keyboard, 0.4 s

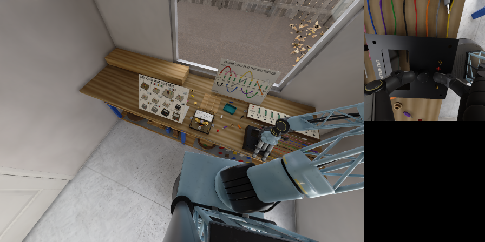R 562 846 301, 0 100 0, -37 0 -93, 39, tips 0 -32 158, 30 124 157, 0 30 160, -30 125 157. Base. Camera 1663, 0 87 49, 100 0 0

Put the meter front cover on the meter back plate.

> f3 s1 x5 thumb 0 5 -1 middle 0 -3 -1
